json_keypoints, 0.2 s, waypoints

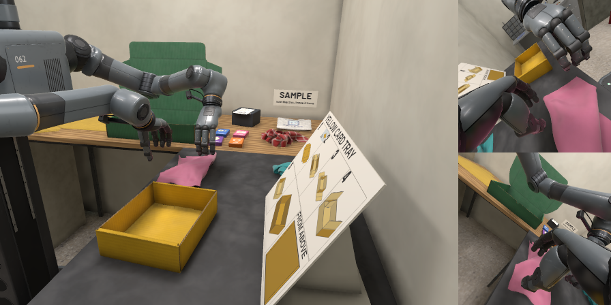R 434 38 114, 0 23 -97, 2 97 23, 57, tips 17 10 124, 27 83 125, 6 84 124, -16 84 121. L 575 107 102, 0 0 -100, -4 100 0, 37, tips 17 -20 124, 26 -73 125, 6 -73 125, -15 -74 121. Base. Camera 803 -809 444, -15 92 -35, 99 16 1
{"right": {"points": [434.1, 10.1, 230.4, 433.1, 0.6, 104.8, 434.8, 75.3, 122.6], "thumb": [17.2, 10.1, 124.1], "index": [26.9, 83.5, 124.7], "middle": [5.6, 83.5, 124.3], "ring": [-15.9, 83.5, 121.4]}, "left": {"points": [575.1, 107.7, 222.2, 573.9, 135.6, 102.1, 576.4, 78.9, 102.3], "thumb": [17.0, -20.0, 123.6], "index": [25.9, -73.4, 124.9], "middle": [5.6, -73.1, 124.6], "ring": [-15.0, -73.6, 121.3]}, "base": [0.0, 0.0, 0.000]}

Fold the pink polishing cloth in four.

{"right": {"points": [441.7, 42.3, 232.1, 441.2, 27.9, 107.0, 441.0, 103.2, 121.9], "thumb": [17.3, 10.0, 124.1], "index": [27.1, 83.0, 124.7], "middle": [5.6, 83.4, 124.3], "ring": [-16.3, 83.3, 121.4]}, "left": {"points": [576.1, 134.6, 224.0, 574.2, 162.4, 103.9, 578.1, 105.9, 104.1], "thumb": [17.2, -20.1, 123.7], "index": [26.1, -73.4, 124.9], "middle": [5.6, -72.9, 124.2], "ring": [-14.5, -73.8, 121.3]}}
